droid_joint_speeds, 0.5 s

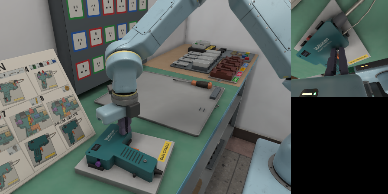R joints 10 40 46 110 -53 55 -123, 501 182 66, 0 0 -100, -25 -97 0, 7. Torso joints 411. Base. Camera 199 555 414, 48 -75 -46, -84 -55 1

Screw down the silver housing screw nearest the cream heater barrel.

[-0.30, -0.14, -0.44, 0.01, 0.42, -0.18, 1.82, 1.00, 0.000, 0.000, 0.000, 0.000]
